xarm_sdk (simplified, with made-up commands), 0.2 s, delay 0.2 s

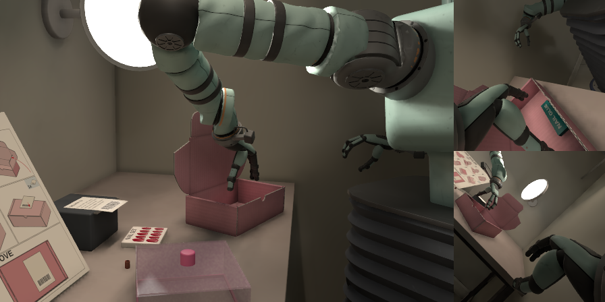R 385 -164 886, 44 44 -79, 55 56 62, 43, tips 12 11 104, 18 67 105, 4 67 105. L 373 228 878, 3 -2 -100, -39 92 -3, 81, tips 13 17 100, 17 -93 103, 4 -96 102. Base. Camera -393 829 1120, 80 -58 -17, -58 -81 3
right.set_servo_cartesian([384.6, -163.6, 886.3, 141.8, 0.4, 135.3])
right.set_gripper_position(456)
right.move_thumb(12.4, 11.4, 104.1)
right.move_index(17.8, 67.4, 105.1)
right.move_middle(3.7, 67.1, 105.4)
left.set_servo_cartesian([372.8, 228.2, 878.4, -178.4, 1.0, -157.3])
left.set_gripper_position(850)
left.move_thumb(12.8, 17.1, 99.8)
left.move_index(17.3, -93.0, 102.6)
left.move_middle(3.8, -95.8, 102.0)
base.move(0.0, 0.0, 0.0)

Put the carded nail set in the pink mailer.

right.set_servo_cartesian([384.3, -162.7, 886.6, 141.8, 0.4, 135.3])
right.set_gripper_position(458)
right.move_thumb(12.4, 11.2, 104.1)
right.move_index(17.8, 68.0, 105.0)
right.move_middle(3.8, 67.7, 105.1)
left.set_servo_cartesian([356.3, 327.3, 887.9, -179.2, 3.7, -150.6])
left.move_thumb(12.7, 19.9, 97.9)
left.move_index(17.4, -99.5, 98.4)
left.move_middle(3.8, -98.7, 100.2)
